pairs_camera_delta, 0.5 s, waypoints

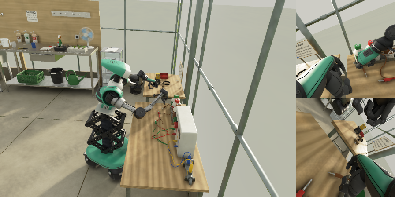R 169 49 2189, 20 83 52, -10 -51 85, 14, tips 17 27 106, 17 67 108, 6 44 74, -10 40 66, -22 39 60. L 64 -100 2204, 22 95 19, -95 26 -17, 14, tips 18 -26 106, 17 -67 108, 7 -43 74, -10 -40 66, -22 -39 59. Base. Camera 1111, 5 -89 -45

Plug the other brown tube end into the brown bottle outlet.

R: position x=+14 y=+11 z=+15 rotation rx=-2.6 ry=-1.6 rz=-5.7 thumb thumb_x=+0 thumb_y=+0 thumb_z=+0 index index_x=+0 index_y=+0 index_z=+0 middle middle_x=+0 middle_y=+0 middle_z=+0 ring ring_x=+0 ring_y=+1 ring_z=-1 little little_x=+0 little_y=+0 little_z=+0 | L: position x=+1 y=+1 z=+0 rotation rx=-0.1 ry=+0.1 rz=-0.4 thumb thumb_x=+0 thumb_y=+1 thumb_z=+1 index index_x=+0 index_y=+0 index_z=+0 middle middle_x=+0 middle_y=+0 middle_z=+0 ring ring_x=+0 ring_y=+0 ring_z=+0 little little_x=+0 little_y=+0 little_z=+0 | base forward=+0 left=+1 turn_left=+0.0
